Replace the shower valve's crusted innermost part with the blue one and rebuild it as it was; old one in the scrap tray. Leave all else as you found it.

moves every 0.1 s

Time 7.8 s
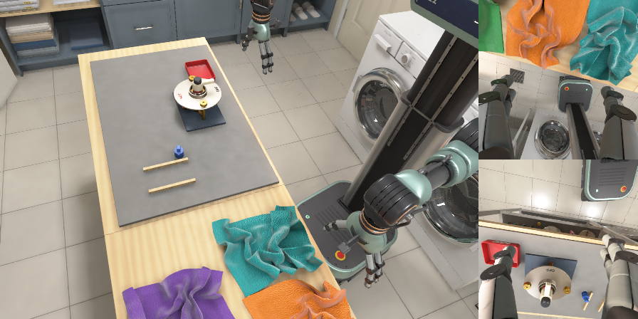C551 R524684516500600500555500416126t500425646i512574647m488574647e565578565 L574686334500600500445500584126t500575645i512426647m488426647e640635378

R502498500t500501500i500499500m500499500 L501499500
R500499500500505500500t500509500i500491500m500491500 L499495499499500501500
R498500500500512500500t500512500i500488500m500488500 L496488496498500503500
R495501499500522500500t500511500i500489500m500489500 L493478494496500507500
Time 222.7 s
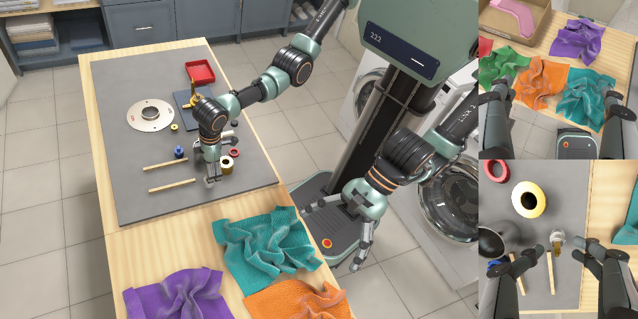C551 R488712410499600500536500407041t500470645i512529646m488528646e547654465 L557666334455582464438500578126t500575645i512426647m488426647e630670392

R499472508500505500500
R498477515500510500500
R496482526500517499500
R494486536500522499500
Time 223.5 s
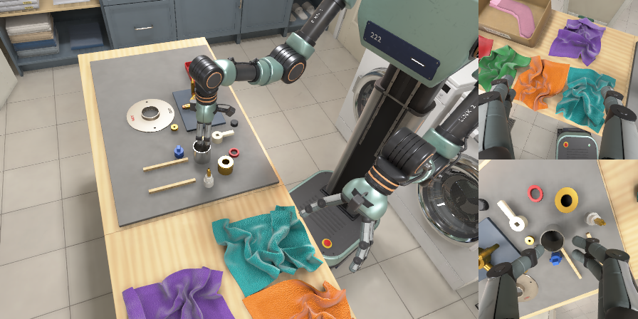C551 R484699436499600500484499401041t500470645i512529646m488528646e545663483 L557666334455582464438500578126t500575645i512426647m488426647e630670392

R487500567500528500500
R488502569500528499500
R488503567500528499500
R488504565501529500500
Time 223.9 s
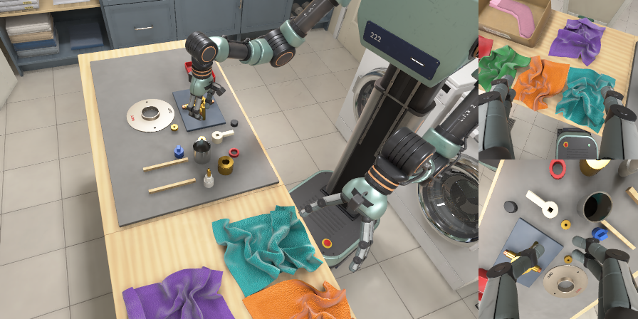C551 R480700461500600499450499413041t500470645i512529646m488528646e540666510 L557666334455582464438500578126t500575645i512426647m488426647e630670392

R489505561501529500500
R491506555500528500500
R492508548500527500500
R493509540500525500500
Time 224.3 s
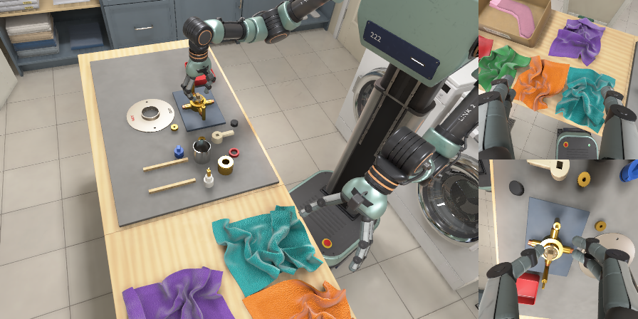C551 R475703488500600500417500444041t500470645i512529646m488528646e538660534 L557665334455581464438500578126t500575645i512426647m488426647e630670392

R495509530500521500500
R497508520500515500500
R500504510500508500500
hold
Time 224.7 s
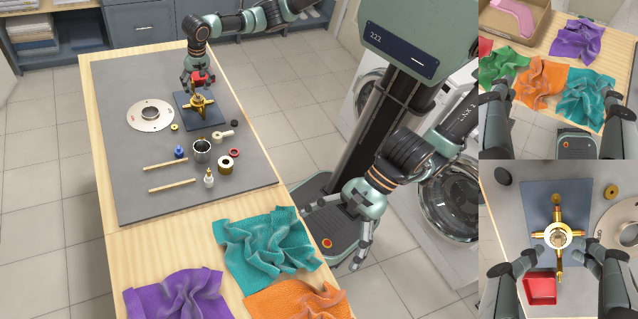C551 R473706497500600500407500464041t500470645i512529646m488528646e539656542 L556665334455581464438500578126t500575645i512426647m488426647e630670392

hold
hold
R501501500t500505500i500496500m500495500
R501504500
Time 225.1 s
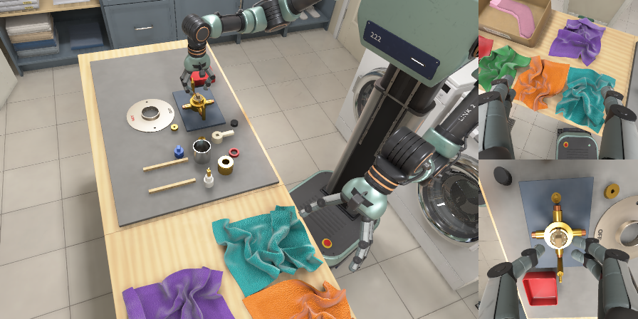C551 R473707497500600500407500464038t500472645i512527646m488527646e539656542 L556665334455581464438500578126t500575645i512426647m488426647e630670392

R501508500t500505500i500496500
R501510500t500505500i500496500m500495500
R501511500t500505500i500496500m500495500
R501510500t500505500i500496500
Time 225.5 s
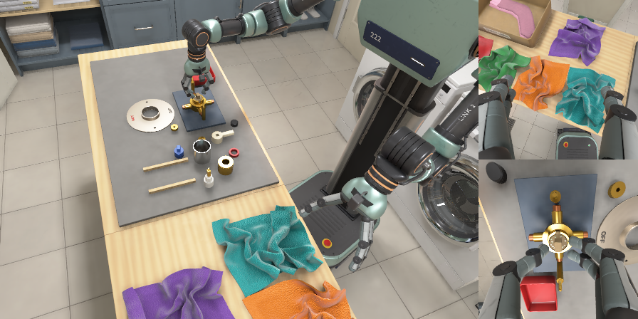C551 R473711497500600500407500464028t500478645i512523646m488522646e540658540 L556665334455581464438500578126t500575645i512426647m488426647e630670392

R502508500t500505500i500496500m500495500
R501505500t500505500i500496500m500495500
R501502500t500505500i500496500m500495500
R501500500t500505500i500496500m500495500
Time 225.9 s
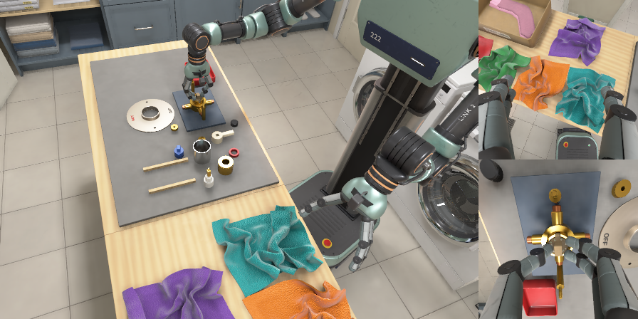C551 R473714497500600500407500464016t500484645i512518646m488516646e541659539 L556665334455581464438500578126t500575645i512426647m488426647e630670392

Rt500505500i500496500m500495500
Rt500505500i500496500m500495500
Rt500499500i500496500m500495500
Rt500499500i500496501m500500499
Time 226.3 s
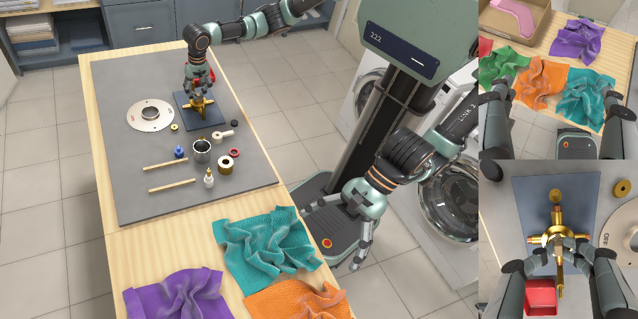C551 R473714497500600500407500464010t500486646i512514646m488513647e541659540 L557665334455581464438500578126t500575645i512426647m488426647e630670392

Ri500496500m500500499
Ri500495500
Ri500494500
Rt500507497i500496498m500496498
Rt500516493i500489495m500489496
Rt500524487i500482490m500482492
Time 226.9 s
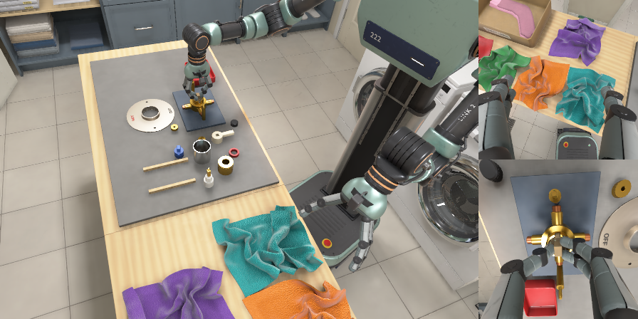C551 R473714497500600500407500464006t500488645i512510646m488511646e541659539 L556666334455582464438500578126t500575645i512426647m488426647e630670392

Rt500522488i500483491m500484493
Rt500519491i500485493m500486494
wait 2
R500497501
hold
Rt500520490i500484493m500484494
Rt500523487i500482491m500482492
Rt500525486i500480490m500480491
